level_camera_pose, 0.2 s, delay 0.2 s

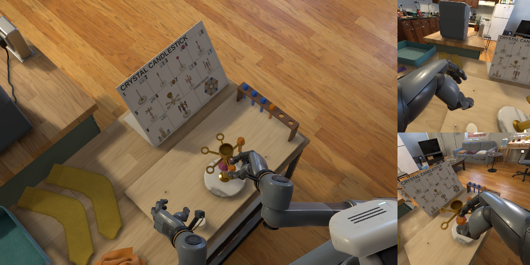R 64 1151 491, -65 75 14, 36 14 92, 10, tips 16 27 123, 25 62 124, 6 44 68, -13 41 61. L -120 1217 390, 18 76 63, 97 -1 -26, 50, tips 17 -13 124, 27 -79 125, 6 -80 125, -13 -40 67. Camera 2229, -3 88 47, 100 4 0
R516788373435575514536514592010t500500500i500500500m500500500r500500500 L470804347518576563597499474050t500500500i500500500m500500500r500500500

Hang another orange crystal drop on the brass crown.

R516798373435575514536514592007t501501500i500499500m500500499r500500499
